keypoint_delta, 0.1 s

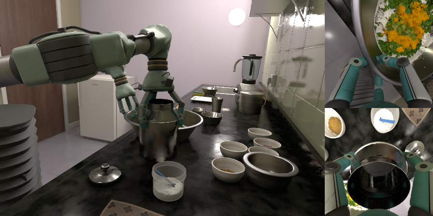R -3 191 614, 6 99 -16, -98 9 16, 110, tips 0 -63 147, 54 32 147, -56 33 147. L -125 272 940, 34 93 -13, 88 -36 -31, 0, tips 0 9 145, 6 -4 142, -5 -4 142. Camera 341, 1 24 97, 100 -4 0

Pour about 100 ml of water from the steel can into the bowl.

R499456503485500503514498498t500536496i454473489m548472489 L502500499519492493471510510t500465471i486522485m511522487
